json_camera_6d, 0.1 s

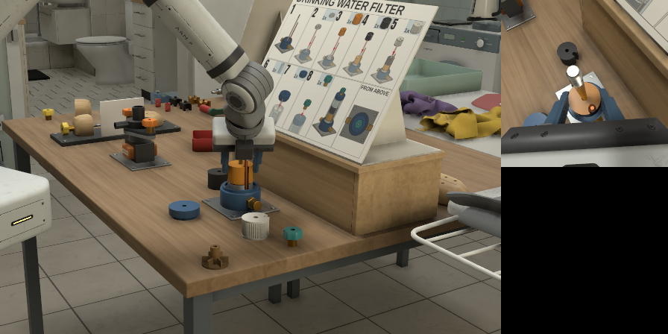R -19 -3 1387, -6 58 81, 100 -1 8, 48. Base. Camera 496, 1 -95 -30
{"arm": {"position": [-0.019, -0.003, 1.387], "rotation": [-0.054, -0.813, 0.580, 0.996, -0.006, 0.084], "gripper": 0.048}, "base": [0.000, 0.000, 0.000]}

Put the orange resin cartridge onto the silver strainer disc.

{"arm": {"position": [-0.019, -0.003, 1.387], "rotation": [-0.054, -0.813, 0.580, 0.997, -0.006, 0.083], "gripper": 0.069}, "base": [0.000, 0.000, 0.000]}
